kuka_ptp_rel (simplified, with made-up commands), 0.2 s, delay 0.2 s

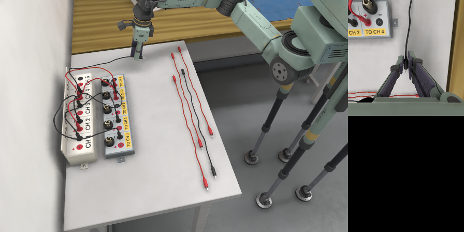R joints 68 104 -76 88 -82 91 21, 779 -199 79, 24 0 -97, 4 -100 1, 10. Torso joints 569. Base. Camera 728 667 772, -7 -61 -79, -99 12 0

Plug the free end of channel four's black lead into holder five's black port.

PTP_REL {A1 1.87, A2 -3.27, A3 0.59, A4 7.36, A5 -8.27, A6 -8.31, A7 5.32}
GRIP(8.1)
